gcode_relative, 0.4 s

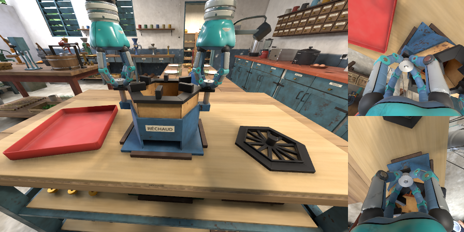R 485 -51 186, 0 0 -100, -52 85 0, 22, tips 0 -19 122, 18 0 123, 0 17 123, -17 0 123. L 474 193 185, 0 0 -100, 99 -16 -1, 22, tips 0 17 123, 17 0 122, 0 -18 122, -19 0 122. Base. Head 6 32. Camera 166 10 271, 85 8 -53, 10 -100 0

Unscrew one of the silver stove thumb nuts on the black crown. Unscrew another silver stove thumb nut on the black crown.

T1 G91 G1 X-0.4 Y0.2 Z0.0 A-0.1 B0.4 C47.3 S7.1
T1 M100 (index) 0.4 1.0 0.6
T2 G91 G1 X-0.1 Y0.2 Z0.1 A0.1 B-0.3 C48.1 S6.9
T2 M100 (index) -1.5 -1.0 -0.6
T2 M100 (ring) -0.1 -1.0 -0.6
